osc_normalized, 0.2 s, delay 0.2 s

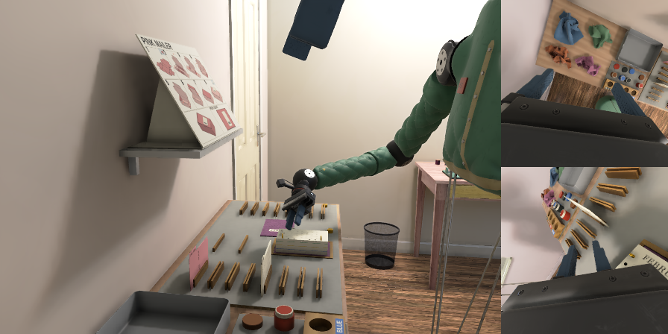R 577 -185 129, 21 86 -47, 68 -47 -56, 30. L 587 762 604, 36 2 -93, 4 -100 0, 110. Base. Camera 599 1050 573, 9 -97 -21, -100 -9 -1

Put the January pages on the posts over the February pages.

[0.073, 0.141, 0.016, -0.133, -0.110, 0.152, 0.46, 0.000, 0.000, 0.000, 0.000, 0.000, 0.000, -1.00, 0.000, 0.000, 0.000]
